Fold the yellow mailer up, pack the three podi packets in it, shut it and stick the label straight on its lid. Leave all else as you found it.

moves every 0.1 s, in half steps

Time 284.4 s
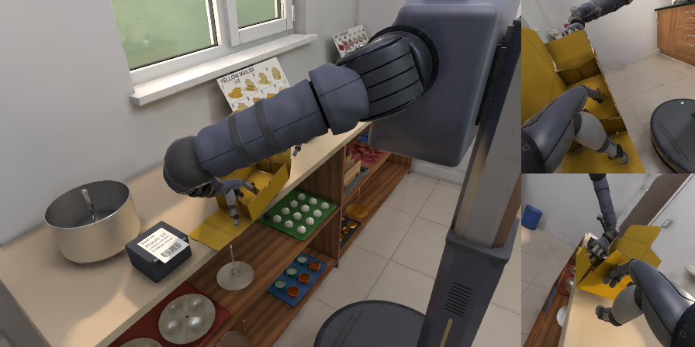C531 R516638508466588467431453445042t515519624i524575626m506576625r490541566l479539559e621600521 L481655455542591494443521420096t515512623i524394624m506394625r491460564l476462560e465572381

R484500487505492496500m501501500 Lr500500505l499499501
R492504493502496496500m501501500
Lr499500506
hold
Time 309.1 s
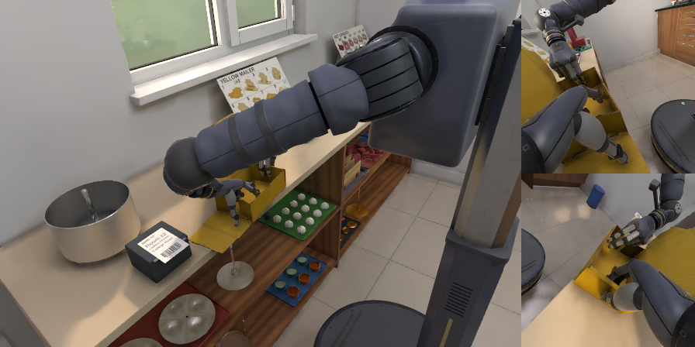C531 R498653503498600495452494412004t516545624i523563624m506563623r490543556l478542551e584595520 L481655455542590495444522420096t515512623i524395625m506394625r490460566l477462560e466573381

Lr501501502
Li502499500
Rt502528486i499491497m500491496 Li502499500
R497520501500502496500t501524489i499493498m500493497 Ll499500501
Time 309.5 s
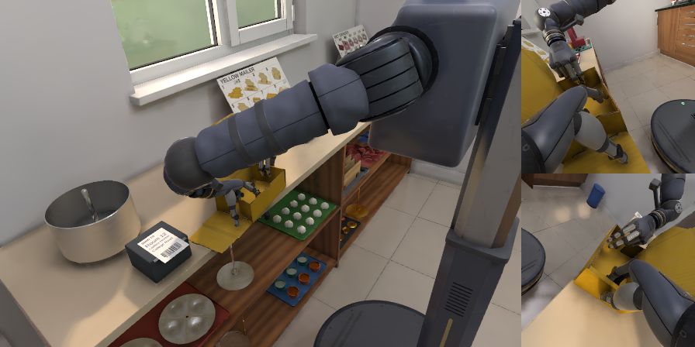C531 R498653503498600495452495412004t516544625i523563624m506563623r490543556l478542551e584595520 L481655455542590495444522420096t515512623i524395624m506394625r490460566l477462560e466573381

R497528501502502496500t500521491i499494498m500494498
R499538502t501521491i500497499m499497499 Li502498499
R499544502501500494500t500519492i500498499
R501546503t500518492m499498499
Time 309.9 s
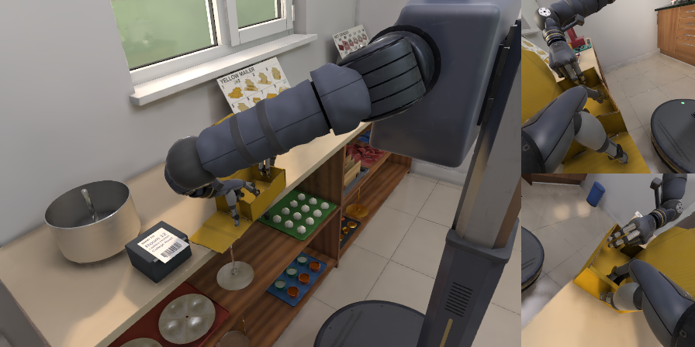C531 R498653502497600497452496412004t517544625i523564624m506563623r490544555l478542551e584595520 L481655455542591494443521420096t515512623i524395625m506394625r490460566l476462560e466573382

Rt500517493i500499500m500498500
hold
Rm500499500 Li502496499
Rt499517494
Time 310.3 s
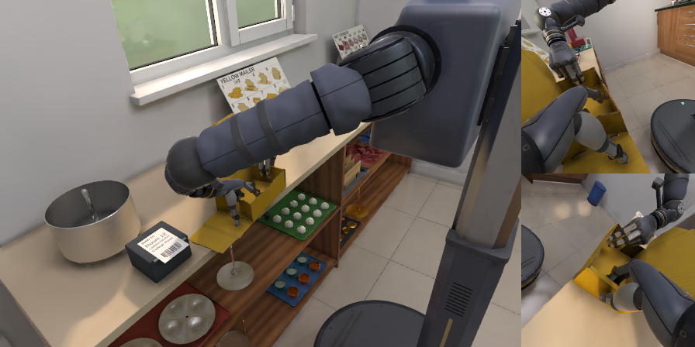C531 R498653502496600498453496412005t518543625i523564624m506563624r490543554l478542551e584595520 L481655455542590494444521420096t515512623i524395624m506394625r490460566l476462560e466573382

Rt500520492i499497499m500497499 Lr499500502
R501544503t501530486i499492498m500492497r500500502
R501542503t502533483i499491497m500491496
R501540503i499491497 Lr500501502
R501538503r500500501 Li503498499
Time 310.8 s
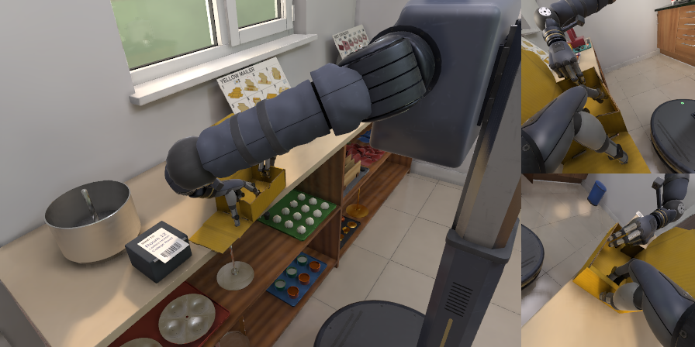C531 R498653502496600498453496412004t518544625i523563624m506562623r490543555l478542551e584595520 L481655455542590494443521420096t515512623i524394624m506394625r489460566l476462560e466573381

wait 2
Lr501501502
hold
R501540503
R501542503 Li503499500
R501544503 Li502501500
R501546503 Li502502500
R501548503 Li502502500
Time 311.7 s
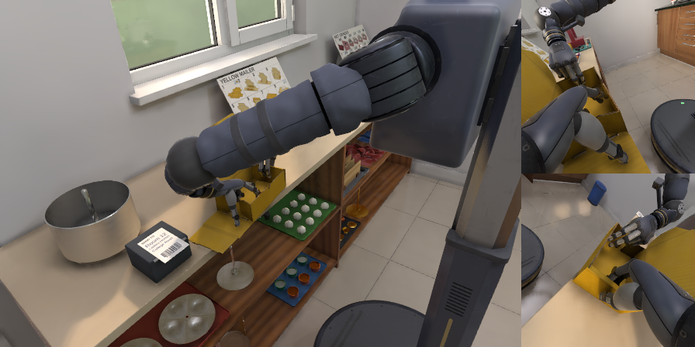C531 R498653502496600498453496412004t518544625i523563624m506562623r490544554l478542551e584595520 L481655455542590494443521420096t515512623i524394624m506394625r490460566l476462560e466573381

R501550503 Li502505502
Li502508503
L505522491i502510503l500501500
Li502508502
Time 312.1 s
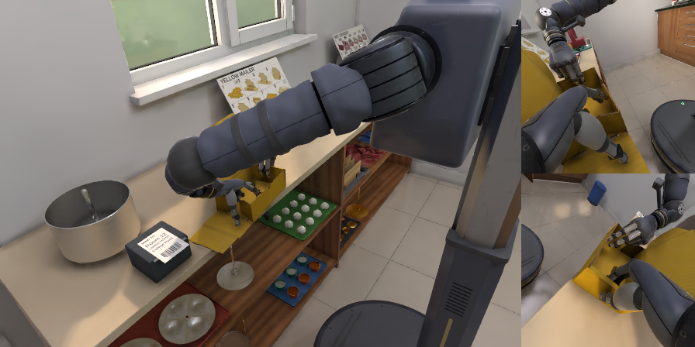C531 R498654502495600498453496412004t518544625i523562624m506562623r490544554l478542551e584595520 L481655455543590494444522420096t515512623i523396625m506394625r490460566l476462560e466573382

hold
Li502506502r499501501
Rt501522490i499495498m499495498 Li502505501
R502550501495504488500t500505499i500499500m500499500r500500501 Li502507502
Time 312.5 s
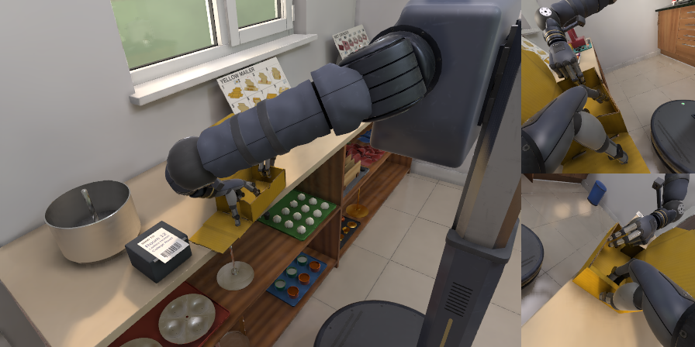C531 R498654502495600498453496412004t518543625i523562624m506562623r490544554l478542551e584595520 L481655455543590495444522420096t515512623i523400626m506394625r490461566l476463560e466573382

R500550500t500499500i500501500m500501500r500500501 Li502505501l499499501
R500550500t500498500i500503500m500503500r500500501 Li502504501r500500502
R502550501497504489500t500500499i500504500m500504500 Li503503500
R506548501i500501500m500501500r500500501 Li503502500r501500502
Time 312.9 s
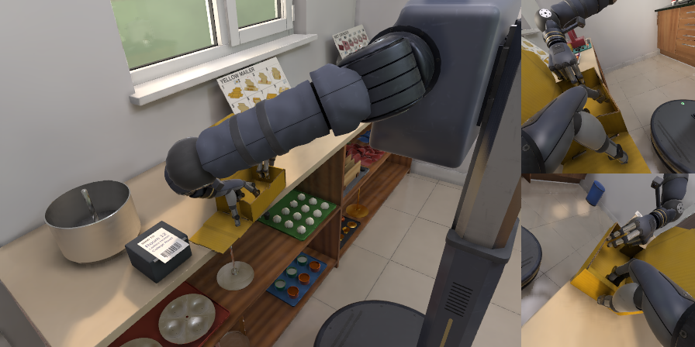C531 R496654501495600497452495412014t518535627i523565624m506564623r490543552l478542551e584596519 L481655455542590495444522420096t515512623i523403627m506394625r489460565l476462560e466573381

R508546502494502490500t499505498i500497500m500497500 Lr501500502
Rt499507498i500494500m500494500 Li502501501
R509546505t499509498i500493500
R509546505t499511497r499501503
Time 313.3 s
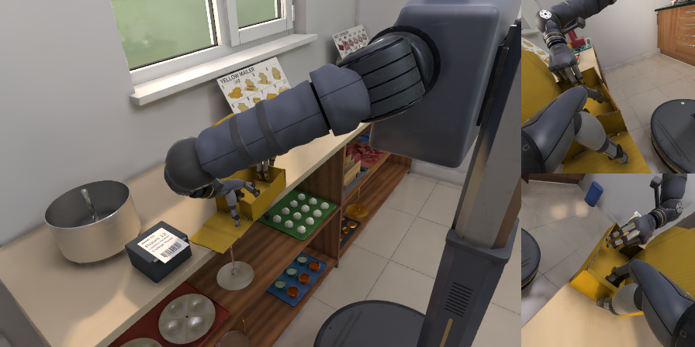C531 R496655501495600496452494413013t518533626i523561624m506561623r490543551l478542551e583596519 L481655454542591495444522420096t515512623i523403627m506394625r490460565l476462560e466573381

R509548505494502490500t499512497
Rt499514496m500499500r499501504 Li503500499l500501500
R509548505t499515496 Li503498499
Rt500516495r500501505 Li503497499
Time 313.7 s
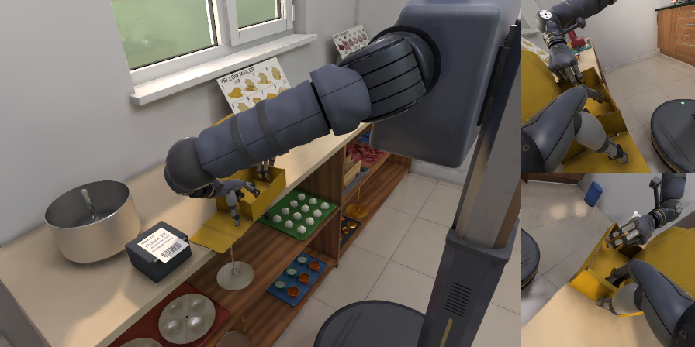C531 R496655501494600496451494413010t518533626i523557624m506559623r490543552l478542551e583596519 L481655454542591495443521420096t515512623i523403626m506394625r490460565l477462560e466573381

Rt500517495 Li503497499
Rt500518495
Rt500519494r499502505
Rt500520494r499502506 Lr500501503
R508550502t500521493 Li503498500l499500501
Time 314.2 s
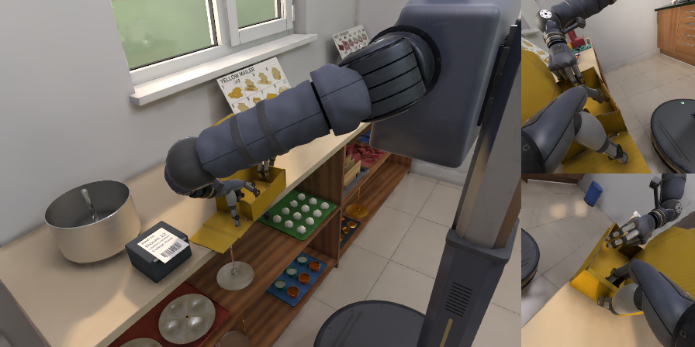C531 R496654501494600496451494413009t518534626i523557624m506558623r490543553l478542551e584596519 L481655454542591494443521420096t515512623i523402626m506394625r490460565l477462560e466573381

R508550502t500522493r499502506 Li503499500
Rt500523493r499502507
Rt500523492 Li502499500
Rt500524492r499503507
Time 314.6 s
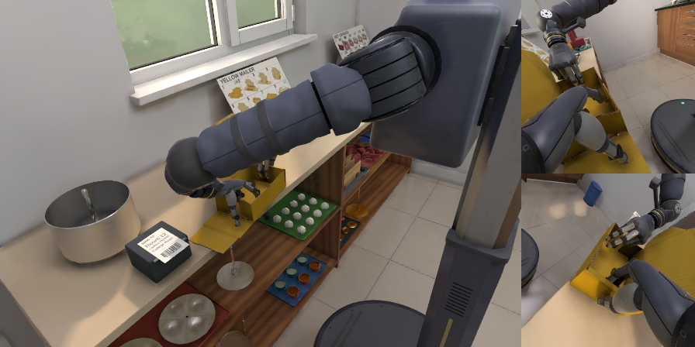C531 R496654501493600496451493413007t518536626i523558624m506558623r490543554l478542551e584596519 L481655454542591494443521420096t515512623i523403626m506394625r490460566l476462560e466573381

Rt500524491 Li502500500r499500503
hold
hold
Rt500524491r500502506 Lr500500502
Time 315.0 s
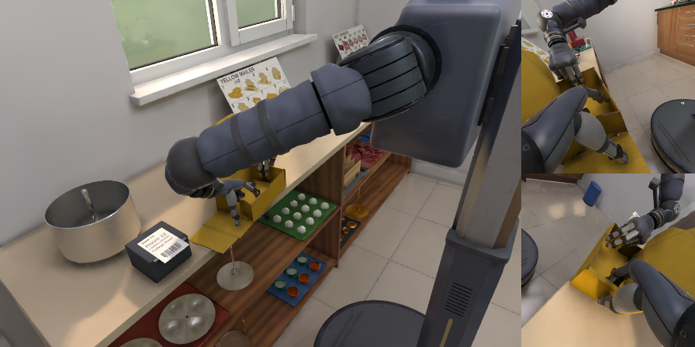C531 R496654501492600496451493413007t518537626i523558624m506558623r489544554l478542551e584596519 L481655455542590494444521420096t515512623i523403626m506394625r489460566l476462560e466573381

R505552498493500487500t501527490i500497499m500498500
R504552497491500488500t498513492i500507500m500508501r500502508l500499501 Ll499499500
R505552496485500490500t496501495i501516501m500514502r500501513l501498505
R503552495481500492500t495497494i500520501m500517501r499501517l500499503 Lr501501502
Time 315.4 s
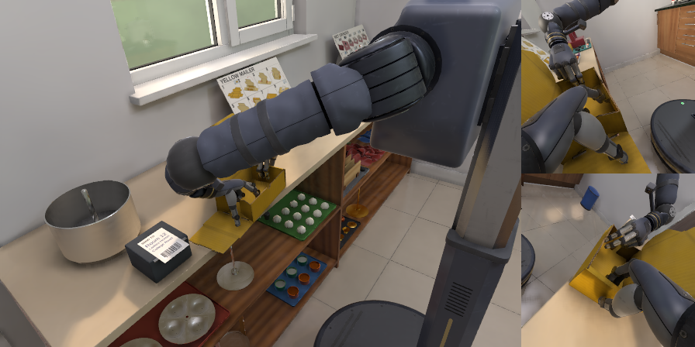C531 R496654501489599491452487413019t516534624i523568624m506568625r490543557l478540554e585597519 L481655455542590494444522420096t515512623i523403626m506394625r489460566l476461560e466573381

R503552495483500493500t495493496i500512501m500511501r499502515l501498504
R504552493484500491500t495492497i500504500r499501518l501498503 Li503500500r501501502l500501500
R504552493484498491500t497490500r500502519
R505552491484498491500t501490502i500499500r500502519l501500502
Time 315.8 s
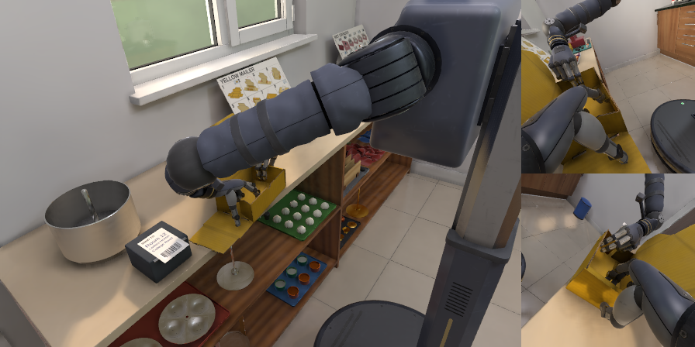C531 R496654501485597482452477415034t511526620i524576625m506575625r490543562l479538557e585598517 L481655455542590494444522420096t515512623i523403626m506394625r490460566l476462560e466573381

R505554491484498491500t503493504 Li503501500
R504554488486496492500t504496503r499503518l500501501
R502556488487496491500r499501517l500500501 Ll499500501
R502556488489496487500l500500501 Li503501501
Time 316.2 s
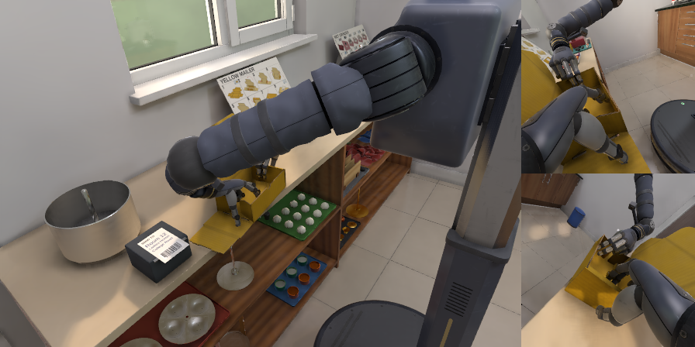C531 R496653500479594473454466418042t515519624i523575625m506575625r490542566l479539559e586600516 L481655455542590495444522420096t515512623i523403626m506394625r491460566l476462560e466573381

R503558486r499501515 Li503502501
R501562485497496485500r499501514 Lr499500502
R501562485497496485500r500501514
R503564486r500500514 Li503502501
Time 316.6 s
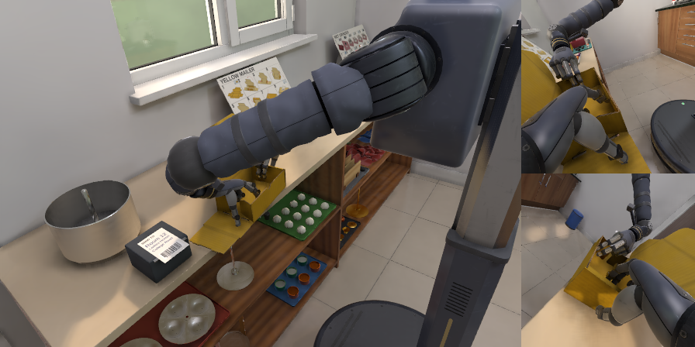C531 R495653500478593472454464418042t515519624i523575625m506575625r490542566l479539559e585600515 L481655455542590495444522420096t515512623i523404627m506394625r490460566l476462560e466573381

R503566486495496484500 Li503501500
Rr500500514 Li503500500
Li503499499
Li503499500r501500501
Rr499500514
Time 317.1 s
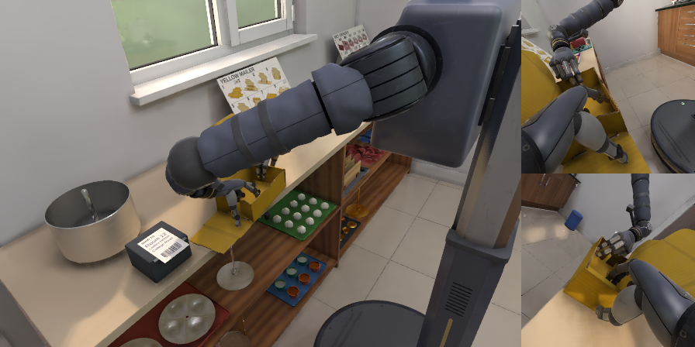C531 R495653500477593471455464419042t515519624i523575625m506575625r490541565l479539559e585600515 L481655454542590495444522420096t515512623i523403626m506394625r490460566l476462560e466573381

Li503500500
R505564491499496481500r500499513e473496490 Li503498499
R506562494502496480500r500499513 Li503497499r500500502
R506560497502496480500
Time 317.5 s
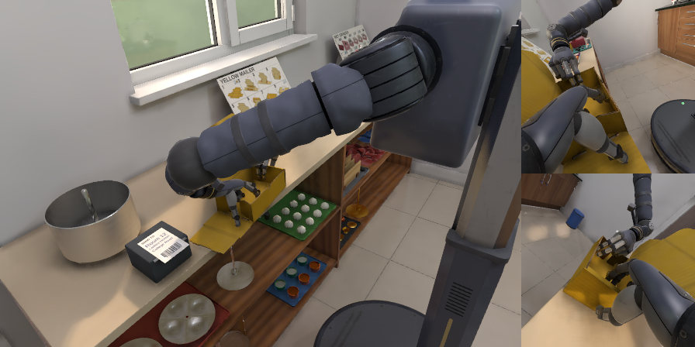C531 R495653500478594472455465418042t515519624i523575625m506575625r490540565l479539559e585599516 L481655454542590495444521420096t515512623i523403626m506394625r490460566l476462560e466573381

R505558498502498480500
R505558498499498481500r500499512
Lr500501502
Li504498500
Ll500501500
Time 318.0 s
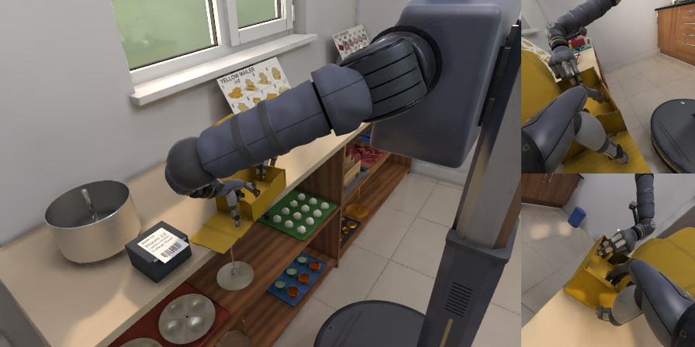C531 R495653500480595474454468417042t515519624i523575625m506575625r490539565l479539559e585599517 L481655454542591494444521420096t515512623i523402626m506394625r490460566l476462560e466573381

Ri498495500m498495500
Ri499494501m497494502
Ri499487497m498487496 Li504497499
Ri500487497m500487495
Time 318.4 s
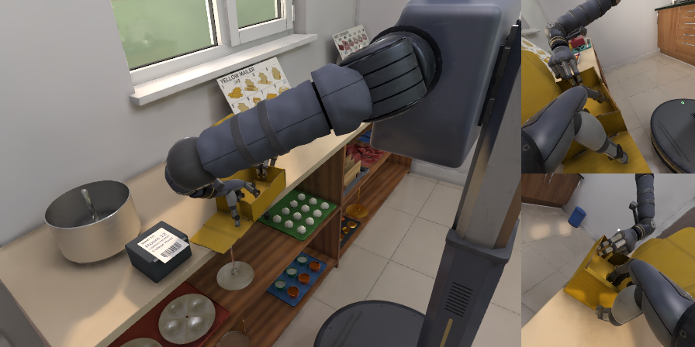C531 R495653500480595474454468417035t515519624i522569625m504569626r490539565l479539559e585599517 L481655454542591494444521420096t515512623i523402627m506394625r490460565l477462560e466573381

Ri500487496m501487495 Li504496499
Ri499488495m501488494 Li504496499l499500501
Ri499488495m500489494 Lr499501503
Ri499488494m500489493 Li504495498
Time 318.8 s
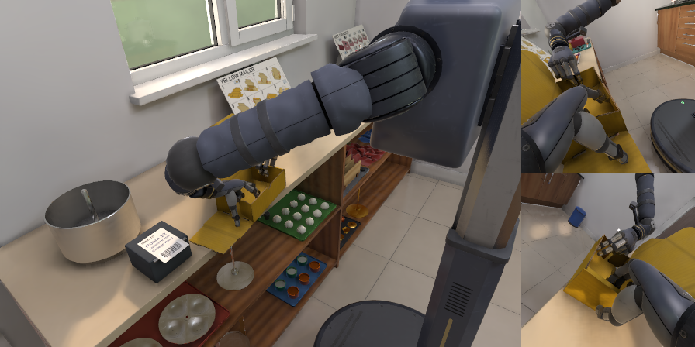C531 R495653500480595474454468417020t515519624i522554620m505554619r490539565l479539559e585599517 L481655454542591494444521420096t515512623i523402626m506394625r490460565l477462560e466573381

Ri499489493m500490492
R507558499i499489493m501490492 Li504496499l499499500
Rr500500512 Li504498500
Li504499500r501501503
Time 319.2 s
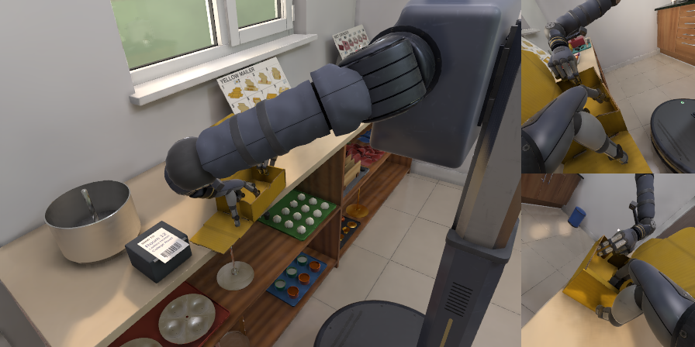C531 R495653499480595474454468417013t515519624i520547616m505548614r490538564l479539559e585599516 L481655454542591494443521420096t515512623i523401626m506394625r489460566l476462560e466573381

hold
Rt500508500i503510506m501511508r500503503
R511552506502498483500t500510500i505522510m502517512 Li503500500l499501500
R513548505507498479500t500510500
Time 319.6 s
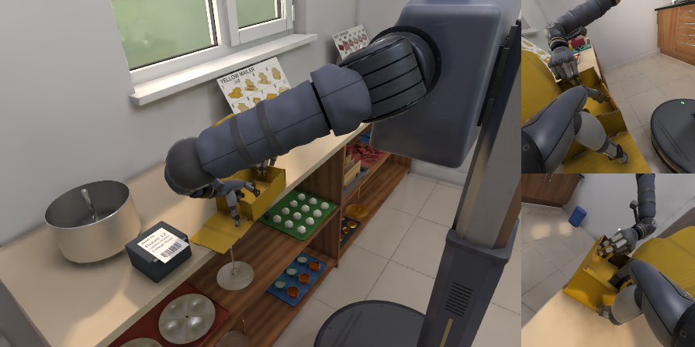C531 R495654499482595476454470416017t515523625i520554621m505555621r490542561l479539559e585599517 L481655454542591494443521420096t515512623i523402626m506394625r490461566l476461560e466573381

R513540505510500478500t500507499i503512504m501507504
R513536505510500481500t501511498i501499500m500498499r500498504l500501499 Li503500501
R512530507510500482500t501515496i500494498m499494497r500499501l501500497 Li503501501r500500503
R512522507510500482500t501514496r500500499l501501497 Li503500500
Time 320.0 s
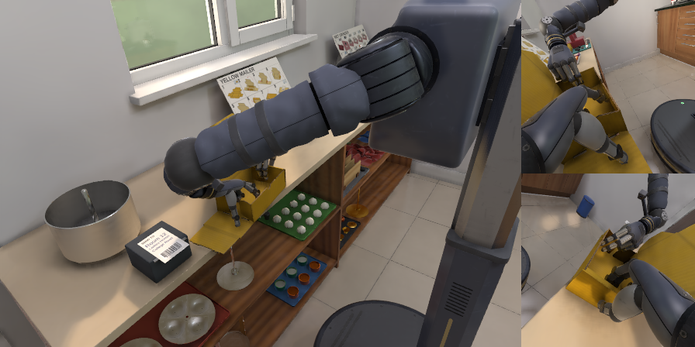C531 R495654500488598485452481414020t515528624i523565625m506561624r490543561l478539559e585597519 L481655454542591495443522420096t515512623i523402626m506394625r490461566l476462560e466573381

R512516507509500484500t501514496i499495499m500495499r500500498 Li504498499l499500501
R511508506507502488500r500500498l501501498 L504520493i504496498
R509508505505502491500l500500498 L504516493491502491500
Ri500498500m500497499r500500498l500500498 L507514492488502484500i503498500r500500502
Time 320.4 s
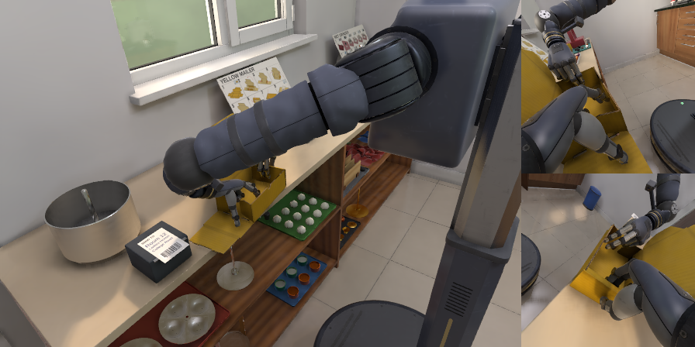C531 R497654501496600493451492413007t515536622i523559624m506557624r490544559l479540555e584595520 L481655454543590494443521420096t515512623i524401626m506394625r490460566l477462560e466573381

Rm500495498l500500498 L507512492487502482500i502499500
Ri500498500m500494498l500501498 L507510492487502482500i502500501r500499502l499501501
Rr500499499l500501498 L507510492490502485500i503498499
Rt501508498i500498499r500499499l500501498 Lr500499501
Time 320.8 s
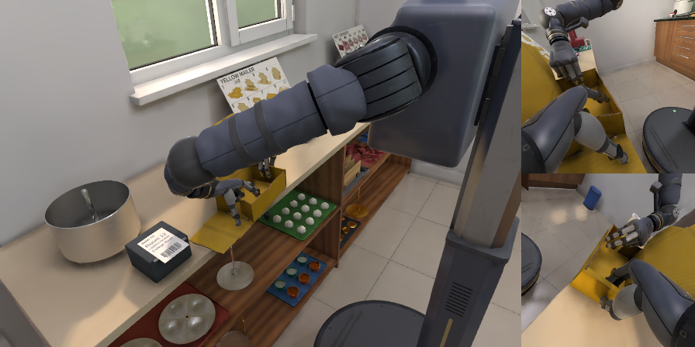C531 R497654501497600493451492413006t515536622i523558624m507557624r490545558l478540553e584595520 L481654454550586489445522419096t515512623i523402627m506394625r490460567l477462560e466574384

Rm499494498 L507514492495502493500i504496498
Rr500499499l500501499 Li504494498
Ri500498500l500501499 Li504493497r500501500l499500501
Rr500499499 L507514492497502496500i504491497
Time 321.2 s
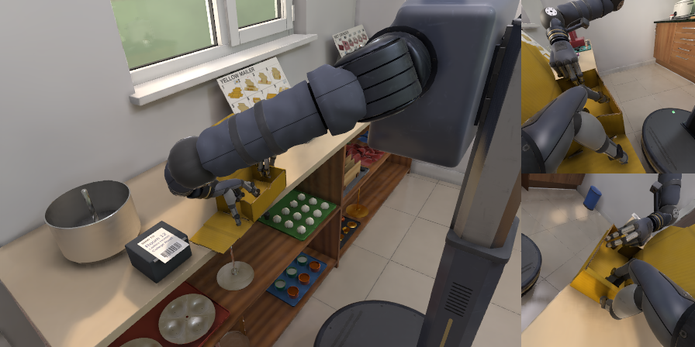C531 R497654501497600492451492413006t515537623i523558624m506556624r490544557l478541551e584595520 L482654454551585489446522419096t515512623i523402627m506394625r490459567l477462560e466574384

L507514492498502499500i504490496r500501500
Rt501509497m500493497 L506514494499502502500i504489496
L507514495501502503500i504489496
Ll498500501
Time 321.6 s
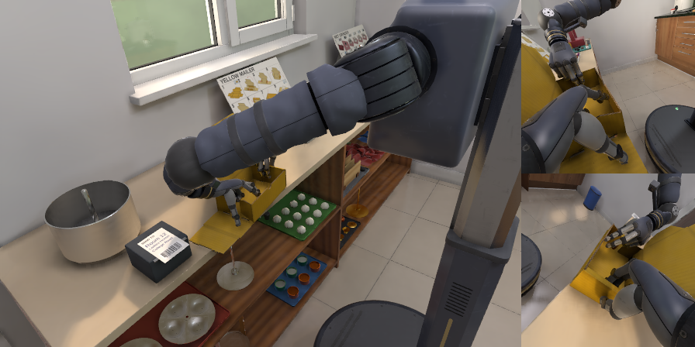C531 R497654501497600492451492413005t515536623i523557624m506556624r490544556l478542551e584595520 L481655454548587491445522419096t515512623i524396625m506394625r490460566l477462560e466573382

Li503491496r501500500
hold
hold
Rt502510497i499497499m499492496 L506512494498502499500i502495498r500500501
Rt502511497 L506512494499502502500i502496498
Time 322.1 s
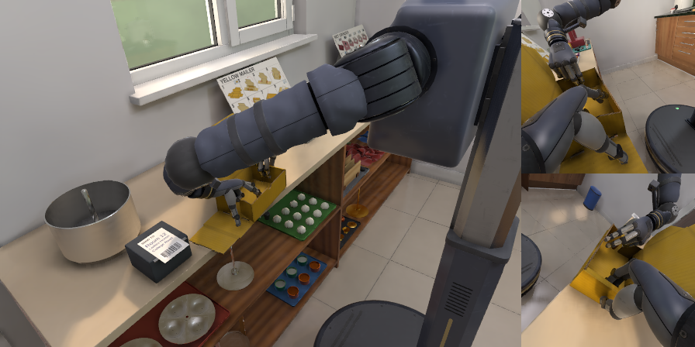C531 R497654501497600492451492413005t515536623i523557624m507556624r490544556l478542551e584595520 L481655454547588491445522420096t515512623i525393624m506394625r491460565l476462560e466573382

R504518505m499491496
R504528505502500496500t502512496 Li502499499r499501501
R506536506 Li501500500
R506542506t501513496i500497499m500494498 Li501502501
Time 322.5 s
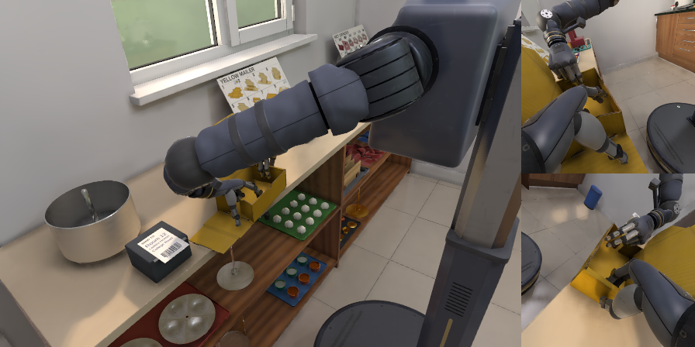C531 R497654501496600493451492413005t515536623i522557624m506555623r490544556l478542551e584595520 L482655454546589492444521420096t515512623i525390622m506394625r490460565l476462561e466573382

R508542507 Li501503502l500500499
Li501503501
Li501504501
Li501505501
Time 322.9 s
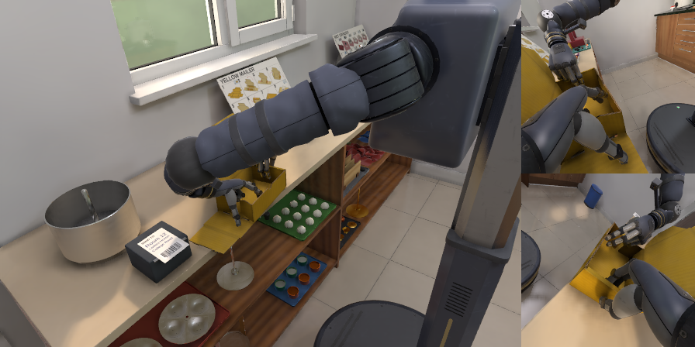C531 R497654501495600494452492413005t516536623i523556624m507555624r490544555l478542551e584595520 L482655454546588492444521420096t515512623i524391623m506394625r490460565l476462560e466573382

L502512496i501506502
Li501507502r501500502
Li500508503
Li500509503
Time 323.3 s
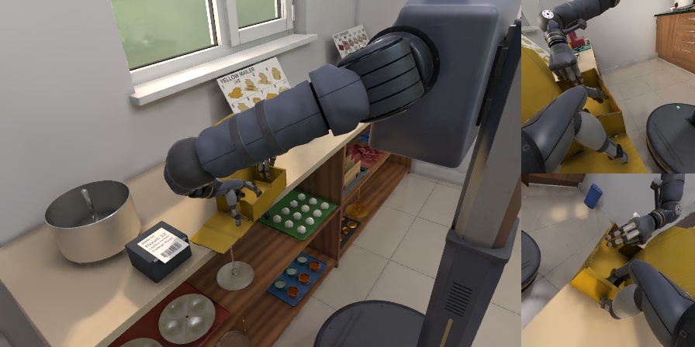C531 R497655501495600494452493413005t516536623i523556624m507555624r490544555l478542551e584595520 L482655454546588492444522420096t515512623i524395624m506394625r490460565l476462560e466573382

Li501509503
R508540507498502492500 Li501508502r500501502l500500501
Li501505501
hold
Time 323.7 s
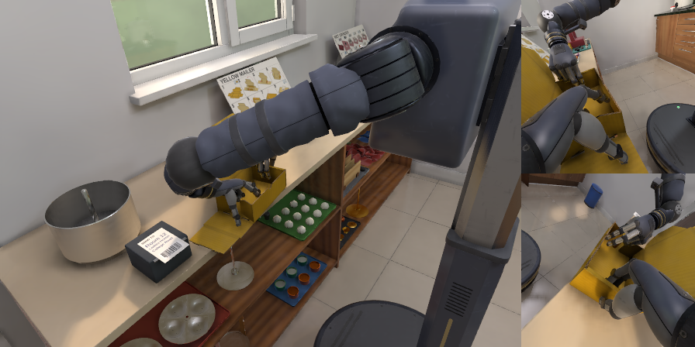C531 R497655501495600495452493413005t516535623i523556624m507555624r490544555l478542551e584595519 L482655454546588492444522420096t515512623i523404627m506394625r490460566l476462560e466573382

Li501501500
Li501501500
R510536507t501518493i499496498m499493497 Li502500500r499500502
R510530507499502490500t502519493i499495498m499492497
R510522507 L502500496i502500500
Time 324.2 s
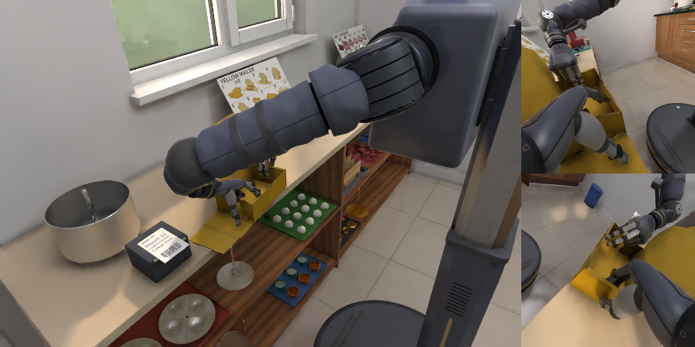C531 R497655501496600495451494413005t516536623i523556623m506555624r490544555l478542551e584595520 L482655454546588492444522420096t515512623i523404627m506394625r490460566l476462560e466573382

R510514507499500493500t502519493 L504462497i502499500
R508508507 L504432497499500502500l500500499
Rm499491496 L501440489507492513500r501500499l501500499
R506508501 L501462478512484520500i500495499l502499499
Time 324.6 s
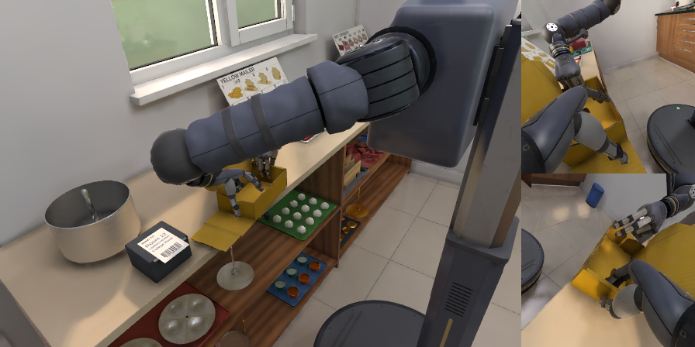C531 R497654502498600495452495413004t515537623i523556624m506556624r490544555l478542551e584595520 L482644453542590494445520419096t515512623i525403627m506394625r490460568l476462560e463565374

R508508498 L498472470514482524500i499493498r500500498l502499500
R510508494 L492474459512482525500i499493498
R513508493 L484474446508484527500l501500500
R513508493 L479472434504484530500
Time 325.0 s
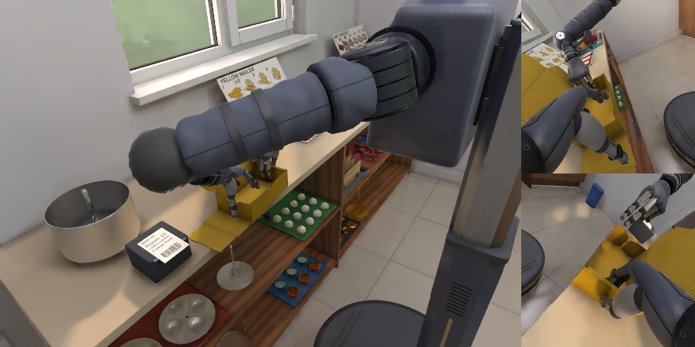C531 R499654501498600495451495413004t515537623i523557624m505555624r490543556l478542551e585595520 L479639444524597506453517414096t515512623i524395624m506394625r490460566l478461560e463556355

L478472427502484530500
L481476438502486526500
R504508497 L490488467
L496498491
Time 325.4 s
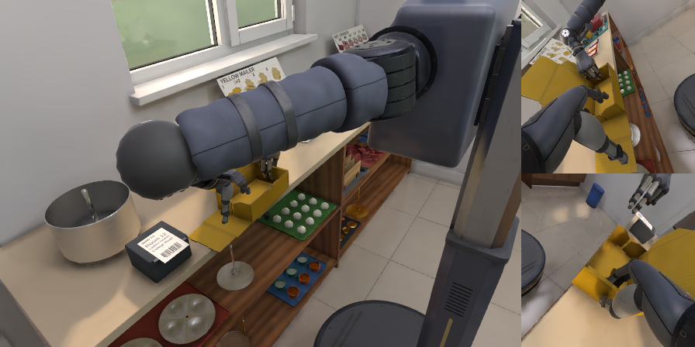C531 R499655501498600495451495413004t516537623i523557624m505555624r490543556l478542551e586596520 L475634432506599510459511410096t515512623i524394624m506394625r490460566l478461559e468548340

hold
R502508501501500498500 L499502502
L500502500500500500500
hold
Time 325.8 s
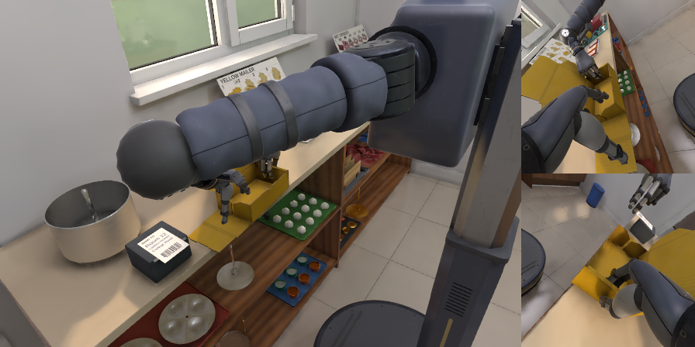C531 R499655501498600495451495413004t516537623i523557624m505555624r490543556l478542551e586596520 L475634432506599509459511410096t515512623i524394624m506394625r490460566l478461559e468548340

R503508499
R506508497499498497500
R511508492499494497500
R514508491
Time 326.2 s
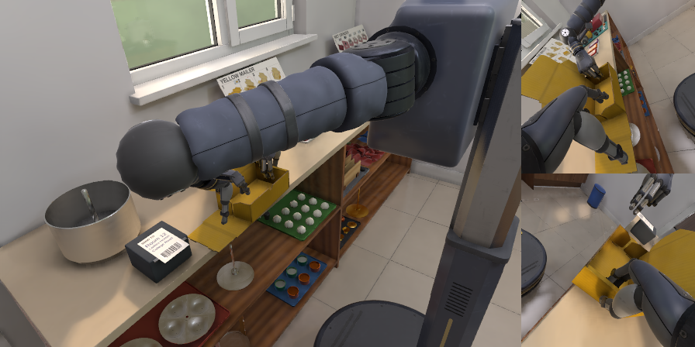C531 R500655500499600495453495412004t516537623i523557624m505555624r490543556l478542551e586596521 L475634432506599509459511410096t515512623i524394624m506394625r490460566l478461559e468548339

R514508491501496498500t501518493i499493497m500492496
R509508496501496498500
hold
hold
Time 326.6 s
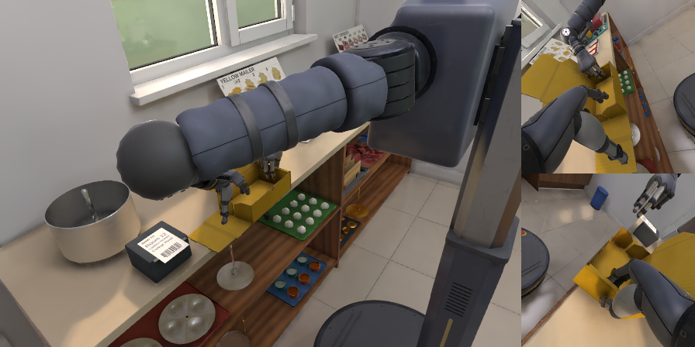C531 R501655499499600495454495411004t516537623i523557624m506555624r490543556l478542551e587596521 L475634431506599509459511410096t515512623i524394624m506394625r490460566l478461559e468548339

R506500501500514500500t500512496i499495498m500495498 L504514493512490499500
R509494505500528500500t500503499i500499500m500499500 L506528485522480501500
R509494505500520500500t500499500i500501500m500501500 L508532477527478501500
R504494500t500498500i500503500m500502500 L509532475527478501500
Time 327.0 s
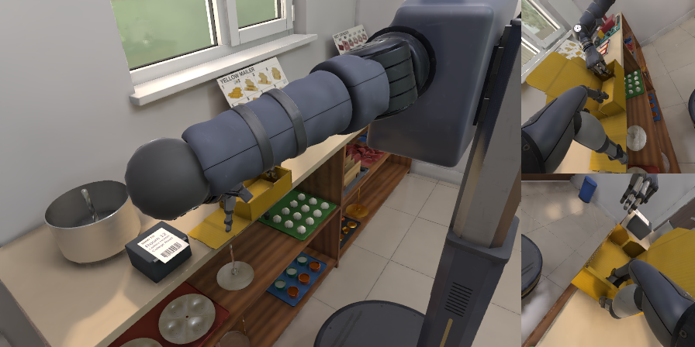C531 R502654500499600495444495417006t516536624i522558624m506556625r490543556l478542551e592597522 L476638430505598520467521408096t515512623i524394624m506394625r490460566l478461559e473552333

R501488498500502500500t500497500i500504500m500503499 L505534478522480501500
R500476496t500495500i500506501m500507500r500500501l500500501 L503530481518484501500
R500468496t500487500i501513501m500514500r500498503l501499504 L506526485515486501500e530530473
R499462490501502498500i501510501m500513501r500496505l500499503 L509526484517486502500e532536479
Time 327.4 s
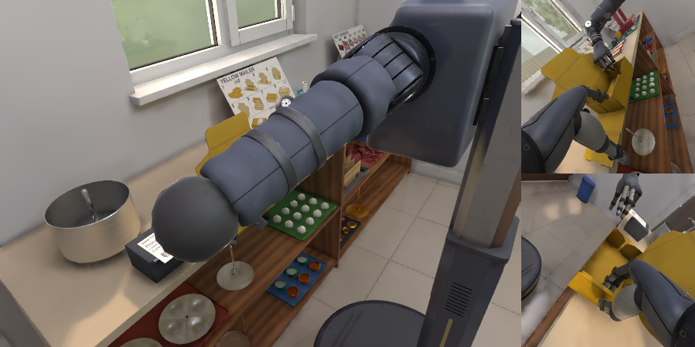C531 R503649499498600495443495418020t516530624i523565625m506564624r490543557l478541552e593596523 L477645426500593537481536409096t515512623i524394624m506394625r490460566l478461559e480560325

R492456485501506498500t499491501i501507501r500499505l501498505e495484513 L507528483520486502500
R486452479501510498500r500500503l500500503 L506530481518484501500
R475466466501516498500i500501500r500500502l500500503 L506532481520482502500
R461486450504526497500i500501500m500501500r500500502l500500502 L510538478524478502500e555552478
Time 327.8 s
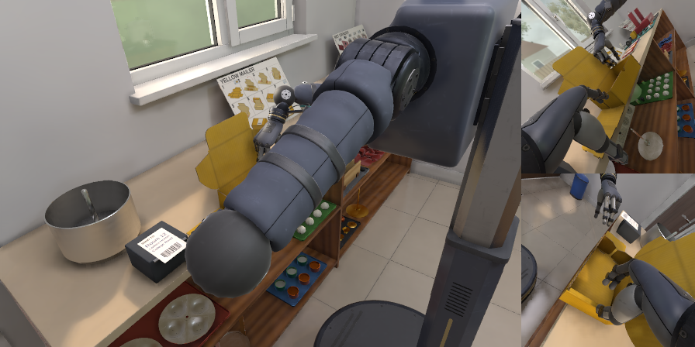C531 R500640494499600496436497423036t515521625i524572626m506572625r490541562l478540557e591593525 L478650422494587550492549413096t515512623i524394624m506394625r490460566l478461559e490569319

R462518448504528497500r500500502 L509542475527476501500e560556482
R471548461504520497500r500500502 L507542474529476502500
R485570478501512498500r500500502l501500501 L509542475528476504500
R493578492 L511542476526476503500
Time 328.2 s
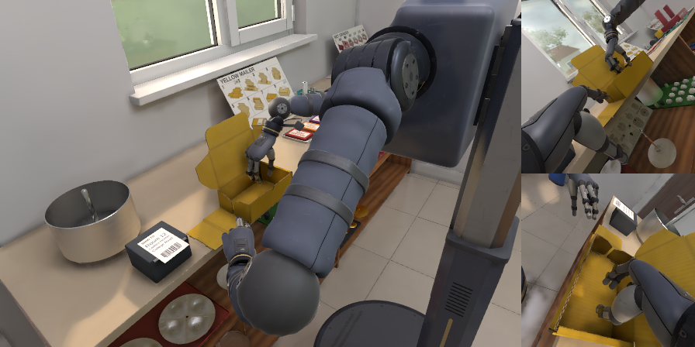C531 R493649486502600499425500434037t515521625i524573625m506573625r490541564l478540558e586598518 L479659417483574565506566425096t515512623i524394624m506394625r490460566l478461559e503582317

R501574498r500500502 L511544479527476501500
R502560501l500499501 L511544479527476501500
R503538499502498501500 L510548478527476501500
R505520498502494501500 L507554479527478501500
